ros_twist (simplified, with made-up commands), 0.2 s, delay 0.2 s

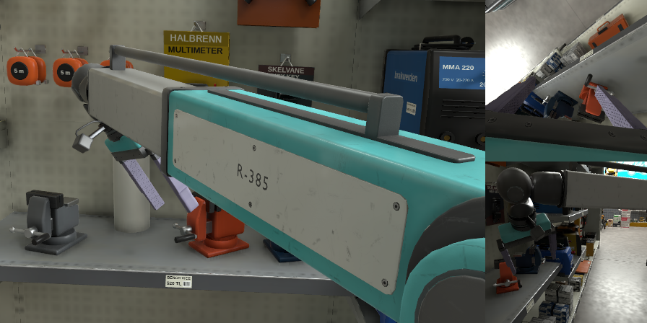R 599 -539 161, -43 -31 -85, 83 -50 -24, 128. Camera 123 268 458, 37 -90 -22, -92 -39 4

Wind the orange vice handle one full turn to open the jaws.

finished: true
